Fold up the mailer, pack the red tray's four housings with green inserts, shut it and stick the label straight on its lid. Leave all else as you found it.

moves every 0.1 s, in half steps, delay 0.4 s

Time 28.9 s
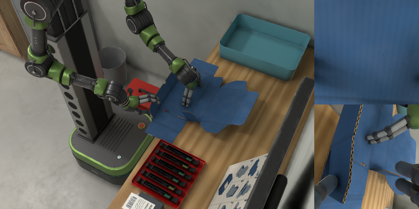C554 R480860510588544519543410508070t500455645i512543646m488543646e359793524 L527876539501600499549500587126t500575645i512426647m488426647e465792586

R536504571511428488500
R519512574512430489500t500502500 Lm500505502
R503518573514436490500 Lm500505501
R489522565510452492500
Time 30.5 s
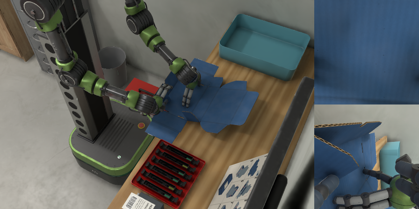C554 R495857524548535581518406530069t500457646i512543646m488543646e394798514 L527876539500600500549500587126t500575646i512426647m488426646e465792586

R435544372453482511500t500512498i500490499m500490499
R433550368454482514500t500498501i500500501m500500501 Lm500504503
R434560377460488516500t500500501
R448584420494512505500i500501501m500501501
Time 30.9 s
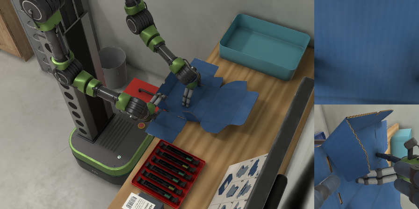C554 R487857508552546572524411539061t500461645i512539646m488539646e388798516 L527876539500600500549500587126t500575646i512426647m488426646e465792586

R469600474532536493500 Lm500505502
R494576523554542482500
R513534545555536480500
R516502540537522485500 Lm500505501
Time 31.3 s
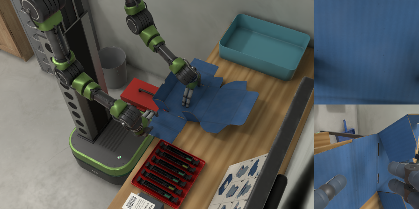C554 R476865488542565563525425561052t500466645i512534647m488534647e390798515 L527876539500600500549500587126t500575646i512426647m488426647e465792586

R509494526521510490500 Lt500496501
R504496512
hold
hold
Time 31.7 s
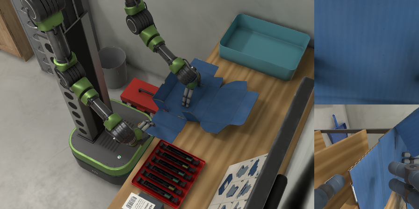C554 R474877487557549566529413539053t500464646i512534647m488534647e391798513 L527875539501600500549500587126t500575646i512426647m488426647e465792586

Lt500496502
R499498502 Lm500505502
R499484502
R497464501
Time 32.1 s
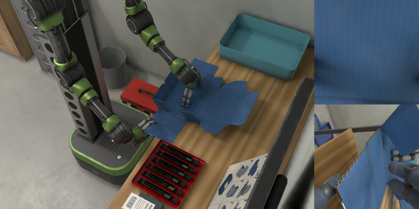C554 R475876490562540567527408530053t500464646i512534647m488534647e391798513 L527876539500600500549500587126t500575645i512426647m488426646e465792586

R498434503500496493500
R499408509502492487500
R506384526505488479500t500501500
R515372545504486476500
R527372570507484473500
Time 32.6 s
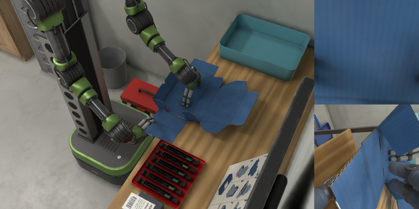C554 R475873490562540567527408530053t500464646i512534647m488534647e391798514 L527876539500600500549500587126t500575645i512426647m488426646e465792586

R538382592508484471500
R549404612504484473500 Li500508502
R557430625498484479500
R561462630489488488500t500503499
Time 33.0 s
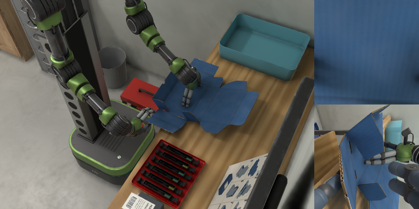C554 R476855494562533571516406530053t500464646i512534647m488534647e386798518 L527876539500600500549500587126t500575645i512426647m488426646e465792586

R559488626483492496500
R549506605479498502500
R533514572481500506500 L495512504i500507503
R501500503492502504500 L494504501502498501500
